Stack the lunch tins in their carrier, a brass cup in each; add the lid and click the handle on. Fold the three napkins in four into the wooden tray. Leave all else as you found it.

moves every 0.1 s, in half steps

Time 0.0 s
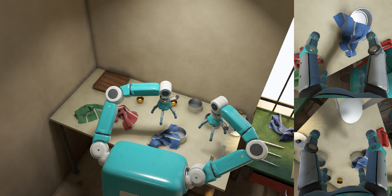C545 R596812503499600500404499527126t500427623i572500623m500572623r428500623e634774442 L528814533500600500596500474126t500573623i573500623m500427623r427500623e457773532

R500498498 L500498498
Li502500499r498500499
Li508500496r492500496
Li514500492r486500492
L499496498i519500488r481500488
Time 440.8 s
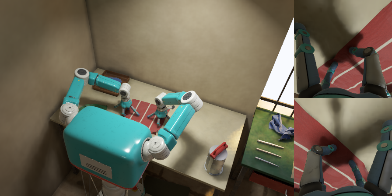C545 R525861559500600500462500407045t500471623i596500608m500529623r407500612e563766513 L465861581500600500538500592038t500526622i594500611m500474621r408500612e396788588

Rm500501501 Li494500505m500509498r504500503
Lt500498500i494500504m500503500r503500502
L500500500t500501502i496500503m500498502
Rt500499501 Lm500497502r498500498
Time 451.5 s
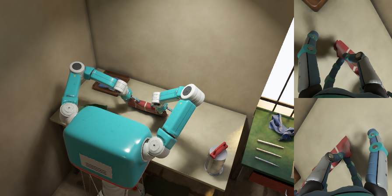C545 R528838564519588542464547419000t500497622i576500622m500510622r415500618e561745504 L470837590519589542536454581000t500508621i575500622m500495619r425500622e392775587

R489514475 L489514475
R491518477 L491516477
R490522481 L490522479498500500500
R492522482498500500500 L490522481
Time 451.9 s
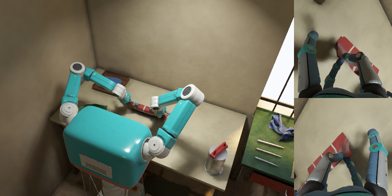C545 R526842560519589542464546419000t500497622i576500622m500510622r415500618e561747505 L468842586520589542536454581000t500508621i575500622m500495619r425500622e392776587

R492522482 L490522481498500501500
R492520482 L492520482
R492522482500500502500 L492520482
R492522480 L492522482
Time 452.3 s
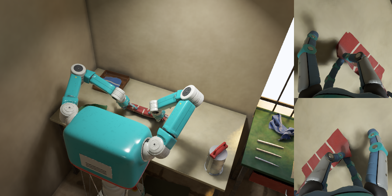C545 R524848556519589541464545418000t500497622i576500622m500510622r415500618e561750507 L466847582519589541536455581000t500508621i575500622m500495619r425500622e392779588

R492522480 L492522482
R492522482498500500500e493512513 L492522482
R492522482 L492522480498500501500
R492522482 L490522481
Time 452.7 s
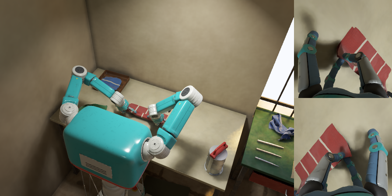C545 R522853552519590540464545418000t500497622i576500622m500510622r415500618e560753510 L465853578518590540537456582000t500508621i575500622m500495619r425500622e393783588

R492522482 L492522482
R493518484 L492520484
R493516486500500502500 L493516486
R494510488 L494510488
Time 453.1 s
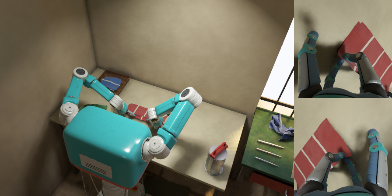C545 R521858549518590540464544418000t500497622i576500622m500510622r415500618e561758512 L463857575518590540537456582000t500508621i575500622m500495619r425500622e394787588

R498506491 L498506491
R499502496
L499498498
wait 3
Rt500516488i502500499m500474481r499500499 Lt500485490i502500499m500519486r498500499
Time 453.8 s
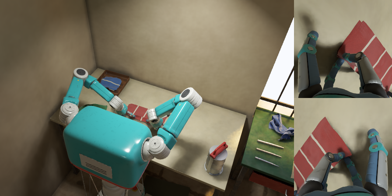C545 R521858548518590540464544418000t500497622i576500622m500510622r415500618e561759512 L463858575518590540537456582000t500508621i575500622m500495619r425500622e394788588

Rt500503495i510500495m500487491r496500497 Lt500496496i509500495m500506495r490500495
Rt500488500i517500490m500504499r490500492 Lt500508501i515500491m500491502r483500490
Rt500483502i515500490m500510501 Lt500512502i515500491m500485504
Rt500482503i512500491m500514503 Lt500513503i511500493m500482505r489500493
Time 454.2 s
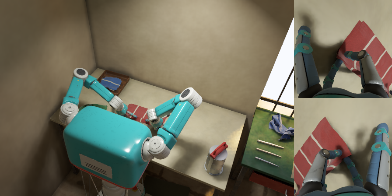C545 R521858548518590540464544418016t500485622i591500613m500514622r410500614e561759512 L463858575518590540537456582016t500516622i590500614m500486621r410500613e394788588

Rt500491501m500510502r495500496 Lt500507502i507500495m500489503r494500495
Rt500498500m500504501 Li505500496m500496502r495500496
Rr497500497
Rr497500497 Lm500501500r497500497
Rr497500497
Rr495500496
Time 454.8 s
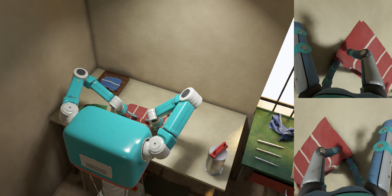C545 R521858548518590540464544418027t500480623i596500609m500521623r409500613e561759512 L463858575518590540537456582028t500521623i596500609m500480623r406500610e394788588

Lr498500498
hold
hold
R497488493 L497488495r498500498e504488499
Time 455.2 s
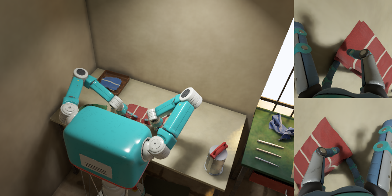C545 R521858548518590540464544418027t500480623i596500609m500521623r404500609e561759512 L463858575518590540537456582027t500521623i596500609m500480623r406500611e394788588

R494478488e493480494 L496478491
R493468484 L493468484
R492460482 L492460482r498500498
R496456481498500500500 L495456485498502501500
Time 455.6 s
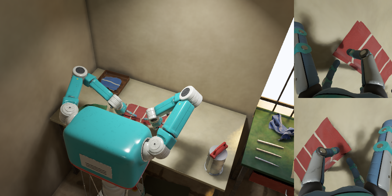C545 R520852546518590540464544418027t500480623i596500609m500521623r404500609e560753510 L462852572518590540537456582027t500521623i596500609m500480623r407500611e394783588

R503458480496500501500 L501458488497506503500
R512464484493500503500 L508466494496516507500r498500498
R521472489491500504500e516472467 L514474501493526513500
R529478490488500506500 L521480507491530514500r498500498
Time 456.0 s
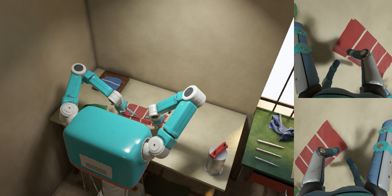C545 R522845542516592536463539416027t500480623i596500609m500521623r404500609e563747503 L463845571517592535548461579027t500521623i596500609m500480623r408500612e393778587

R529478490488500506500 L522482509491532514500r498500498
R531480491488502506500 L522482509492532515500r498500498
R531480491489500504500 L522480509492532515500
R531480489487500503500 L523482507491530514500e519482496
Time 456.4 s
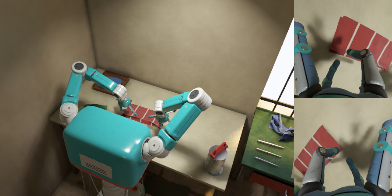C545 R529841540513595528461531413027t500480623i596500609m500521623r404500609e569743495 L468842573514596525570473566027t500521623i596500609m500480623r410500614e396774587

R531480489486500505500 L523484507491530514500r496500497
R531480491488500506500 L525486508492532515500
R530482493489500504500 L525488506493532513500
R528484494491500504500 L526488504494532509500r497500497
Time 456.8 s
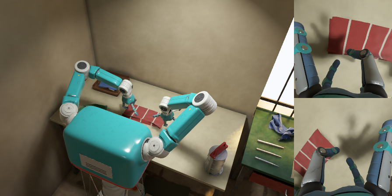C545 R536837538509598519460521411027t500480623i596500609m500521623r404500609e574742487 L473839574508598516586485550027t500521623i596500609m500480623r407500612e401772586

R524488495491500504500 L526490504496534507500r497500497
R522490495493500503500 L528494502497534505500r497500497
R520490494493500503500e508498485 L528496502497534505500
R522490495493500503500 L529496501497534505500
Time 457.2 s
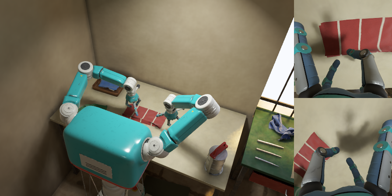C545 R541836537506599513460515410027t500480623i596500609m500521623r404500609e576743483 L480838575506599510596491527027t500521623i596500609m500480623r407500612e407773585

R522490495493500503500 L529496499497534503500
R524492495493500503500 L529498499495536503500
R523490497493500503500 L529498501495536505500
R521490497493500503500 L529498501497534505500
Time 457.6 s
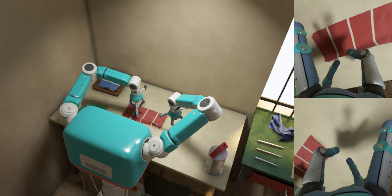C545 R546834537504600508460509409027t500480623i596500609m500521623r404500609e579744480 L486838575505600506600495500027t500521623i596500609m500480623r407500611e413775584

R522490495493502503500 L529498499497534503500
R522492495493500503500 L529496499495534503500
R522492495493500504500 L529496499495534505500
R519492496493500503500 L527498500497532505500
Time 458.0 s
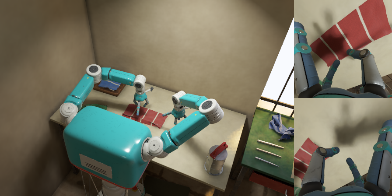C545 R551833536501600503459503409027t500480623i596500609m500521623r404500609e581745477 L493838575502600501597498475027t500521623i596500609m500480623r407500611e420777582

R517492496494500501500 L523498499497526503500
R513494497496500501500 L515498499500520502500
R509494498 L511496498500514502500
hold
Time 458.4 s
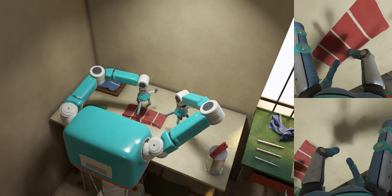C545 R554832535501600500459500409027t500480623i596500609m500521623r404500609e582746476 L496838575499600500591500460027t500521623i596500609m500480623r407500611e425778581

hold
L498498500
hold
R500498498 Lt500504500m500495500
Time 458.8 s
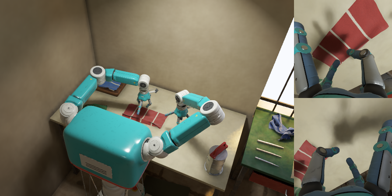C545 R554832535501600500459500409027t500480623i596500609m500521623r404500609e582746476 L497838575499600499591500459027t500521623i596500609m500480623r407500611e425778580

L500504498t500510500m500489500
L500510498
L500518498
L500524498500500498500
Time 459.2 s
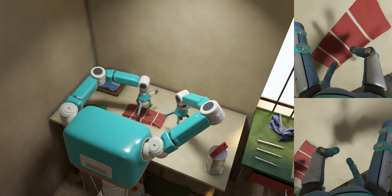C545 R554832535501600500459500409027t500480623i596500609m500521623r404500609e582746476 L497842575500600500591500459047t500530623i596500609m500470623r407500611e426779580

L503528497
L503530497
L503528497
L500526498
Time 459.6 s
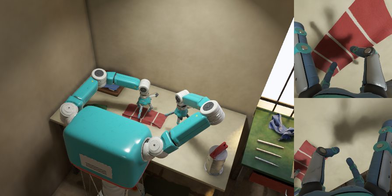C545 R554832535501600500459500409027t500480623i596500609m500521623r404500609e582746476 L498848575500600500591500459048t500531623i596500609m500469623r407500611e426783580

L500528498
L501528496
L501520496
L500510498502498500500
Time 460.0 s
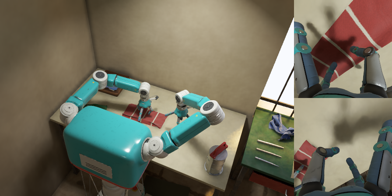C545 R554832535501600500459500409027t500480623i596500609m500521623r404500609e582746476 L498854575500600500591500460048t500531623i596500609m500469623r407500611e427787580

hold
hold
hold
L498502500
L498508500
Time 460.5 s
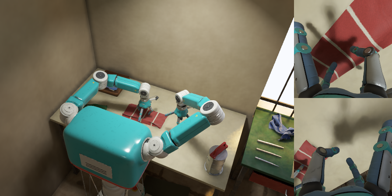C545 R554832535501600500459500409027t500480623i596500609m500521623r404500609e582746476 L498855575500600500592500460048t500531623i596500609m500469623r407500611e427787580

L499514498
L499516498
L499512498499500498500
L499506498
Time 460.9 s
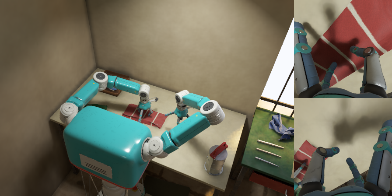C545 R554832535501600500459500409027t500480623i596500609m500521623r404500609e582746476 L498859575501600500592499460048t500531623i596500609m500469623r407500611e427789580

L499502498500500500500
hold
hold
L500496500
hold
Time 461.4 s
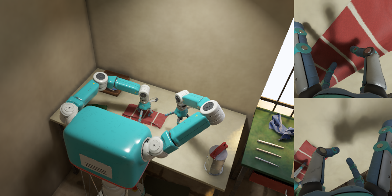C545 R554832535501600500459500409027t500480623i596500609m500521623r404500609e582746476 L498859575500600500592500460048t500531623i596500609m500469623r407500611e427789580

L500500498
L500504498
L499506498
L499504498
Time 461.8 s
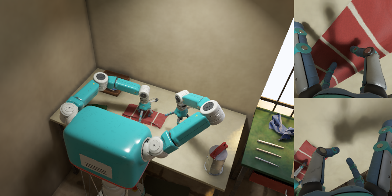C545 R554832535501600500459500409027t500480623i596500609m500521623r404500609e582746476 L498860575500600500592500460048t500531623i596500609m500469623r407500611e427790580

L499504498
L500504500
L500506500
hold
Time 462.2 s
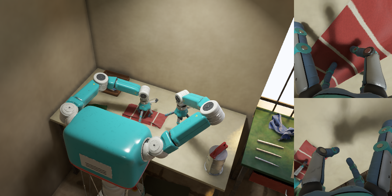C545 R554832535501600500459500409027t500480623i596500609m500521623r404500609e582746476 L498861575500600500592500460048t500530623i596500609m500469622r407500611e428791580

hold
Lm500500501
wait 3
Lt500495500m500504501
hold
Lt500495500
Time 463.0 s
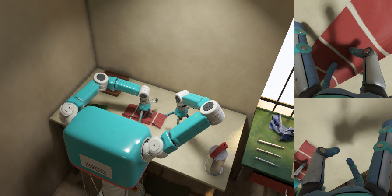C545 R554832535501600500459500409027t500480623i596500609m500521623r404500609e582746476 L498861575500600500592500460042t500527623i596500609m500471623r407500611e428791580

Lt500495500m500504500
Lt500495500m500504500
L499504498t500495500m500504500
Lt500495500m500504500
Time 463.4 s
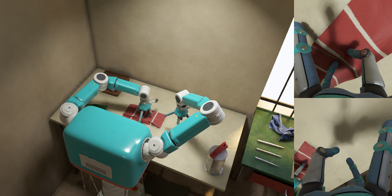C545 R554832535501600500459500409027t500480623i596500609m500521623r404500609e582746476 L498861574501600500592500460033t500521623i596500609m500475623r407500611e428791580

L498504500t500495500m500504501
Lt500495500
Lt500495500m500504500
Lt500495500m500504500
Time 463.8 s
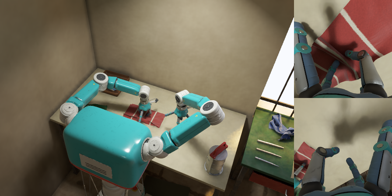C545 R554832535501600500459500409027t500480623i596500609m500521623r404500609e582746476 L498861575501600500592500460023t500515623i596500609m500479623r407500611e428791580

L498506500t500496500m500504500
Lt500496500
Lt500496501m500503501
Lt500496501m500503501
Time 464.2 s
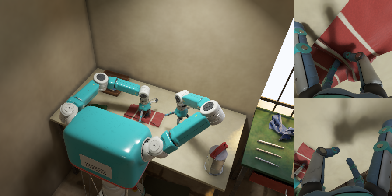C545 R554832535501600500459500409027t500480623i596500609m500521623r404500609e582746476 L498861575501600500592499460014t500510623i596500609m500482623r407500611e428791580

Lt500496501m500503501
Lt500495500m500504500
L496506499t500498500m500505500
L496504499t500501500m500505500
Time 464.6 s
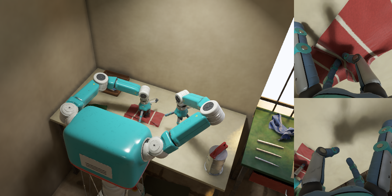C545 R554832535501600500459500409027t500480623i596500609m500521623r404500609e582746476 L498861575501600500592499460007t500506624i596500609m500486623r406500611e428791580

Lm500505500
L498506500m500505500
Lm500505500
Lt500499500m500502500
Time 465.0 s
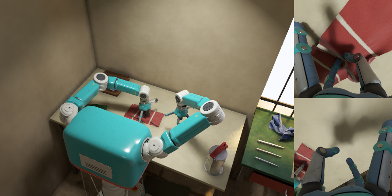C545 R554832535501600500459500409027t500480623i596500609m500521623r404500609e582746476 L498861575501600500592499460005t500508624i596500609m500490623r406500611e428791580

Lt500490495i498500501m500512493r499500499
L499504498t500482489i495500504m500523484r501500501
L498504500t500478484i495500504m500529477r504500503
Li495500504r505500504
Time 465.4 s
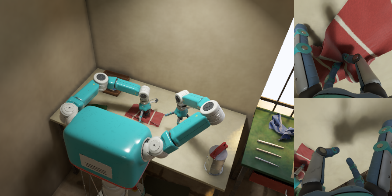C545 R554832535501600500459500409027t500480623i596500609m500521623r404500609e582746476 L498861574501600500592499460000t500505622i592500612m500492622r409500613e428791580

L498504500i495500504r505500504
Li494500504r506500504
Li494500504r504500503
L498506501i494500504
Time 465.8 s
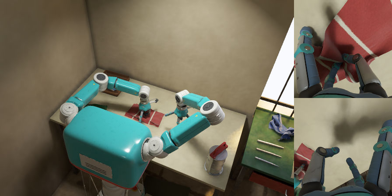C545 R554832535501600500459500409027t500480623i596500609m500521623r404500609e582746476 L498861574501600500592499460000t500505622i585500617m500491622r414500617e428791580

Li494500503r502500501
Li494500503r501500500
Li494500503
Li495500503r503500501
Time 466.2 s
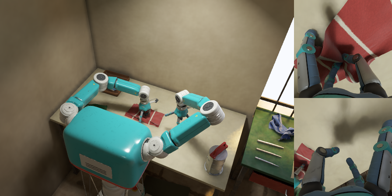C545 R554832535501600500459500409027t500480623i596500609m500521623r404500609e582746476 L498861574501600500592499460000t500505622i578500620m500491622r416500618e428791580

Li496500502r505500503
L498504500r506500503
Lr505500503
hold
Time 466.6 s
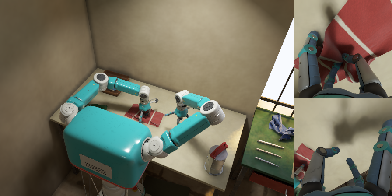C545 R554832535501600500459500409027t500480623i596500609m500521623r404500609e582746476 L498861574501600500592499460000t500505622i575500622m500491622r423500621e428791580

Lr503500501
Lr501500500
hold
Lr501500500
L498502501r501500500
L498498501
L498488500
L498478500
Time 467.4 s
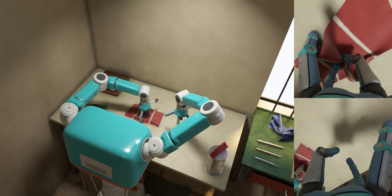C545 R554832535501600500459500409027t500480623i596500609m500521623r404500609e582746476 L498860575500600500592500460000t500504622i575500622m500492622r425500622e428790580

L498472500
L499472498
L499470498
L500470500
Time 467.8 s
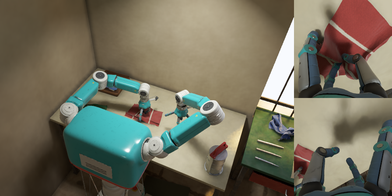C545 R554832535501600500459500409027t500480623i596500609m500521623r404500609e582746476 L498855574500600500592499460000t500504622i575500622m500492622r425500622e427787580

L500470500
L498472500
L499472498500502502500
L500472498
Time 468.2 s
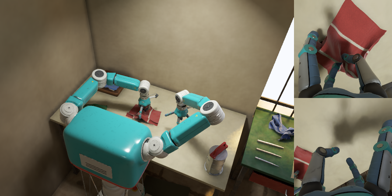C545 R554832535501600500459500409027t500480623i596500609m500521623r404500609e582746476 L498849575500600500592500460000t500504622i575500622m500492622r425500622e427784580

L500474498
L498482500
L498490500
hold
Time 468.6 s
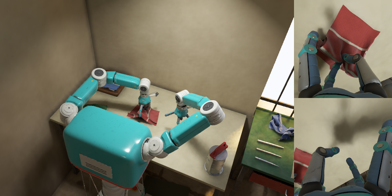C545 R554832535501600500459500409027t500480623i596500609m500521623r404500609e582746476 L498846575500600500591500459000t500504622i575500622m500492622r425500622e427782580

L500496498
hold
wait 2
L499488498
L499476498
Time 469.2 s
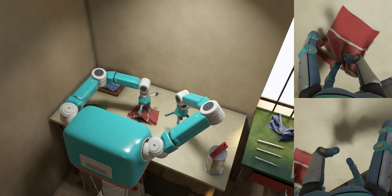C545 R554832535501600500459500409027t500480623i596500609m500521623r404500609e582746476 L498845575500600500591500459000t500504622i575500622m500492622r425500622e427782580

L500466500
L500460498
L499454498500498500500
L499450498
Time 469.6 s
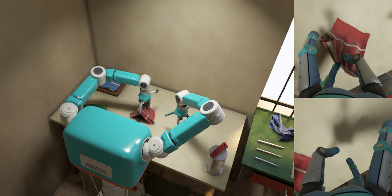C545 R554832535501600500459500409027t500480623i596500609m500521623r404500609e582746476 L498837575500600500592500460000t500504622i575500622m500492622r425500622e426777580

L500448498
L500448498
L498450500502500500500
L495450503
